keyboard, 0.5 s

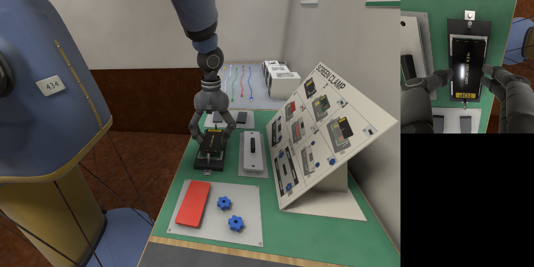R 18 388 592, -1 100 -1, -98 -1 19, 62, tips 0 -43 176, 15 41 178, -15 41 178. Camera 445, -3 53 85, 100 6 0

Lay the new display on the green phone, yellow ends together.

> f11 s1 x15
